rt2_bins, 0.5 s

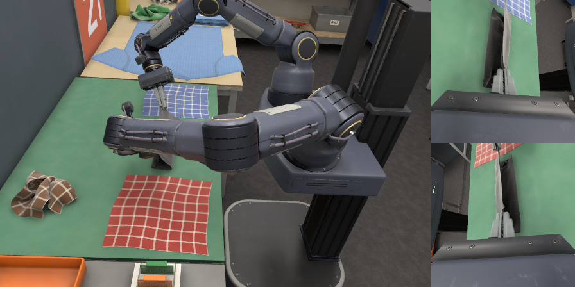R 499 -122 822, -30 67 -68, 91 0 -41, 2. L 490 91 814, -30 -67 -68, -92 0 39, 2. Base. Camera 384 875 1443, -6 -79 -61, -100 2 7

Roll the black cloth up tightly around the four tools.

0 145 128 106 122 168 132 255 143 128 109 135 170 124 255 128 128 128
